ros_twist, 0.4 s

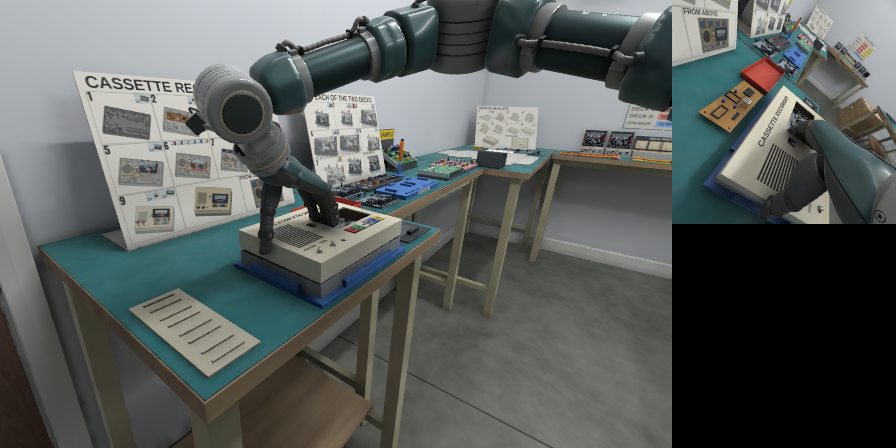R 548 -33 61, 2 -2 -100, 9 -100 2, 96, tips 15 -10 123, 21 112 121, 4 108 125, -13 110 121, -28 102 103. Base. Camera 180 280 253, 62 -70 -34, -74 -67 3

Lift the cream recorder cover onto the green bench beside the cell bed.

twist: {linear: {x: 0.001, y: -0.013, z: 0.004}, angular: {x: 0.00, y: 0.00, z: 0.00}}
gripper: {position: 0.089}
thumb: {thumb_x: 0.000, thumb_y: 0.000, thumb_z: 0.000}
index: {index_x: 0.000, index_y: 0.000, index_z: 0.000}
middle: {middle_x: 0.000, middle_y: 0.000, middle_z: 0.000}
ring: {ring_x: 0.000, ring_y: 0.000, ring_z: 0.000}
little: {little_x: 0.000, little_y: 0.000, little_z: 0.000}
cmd_vel: {linear: {x: 0.000, y: 0.000}, angular: {z: 0.005}}
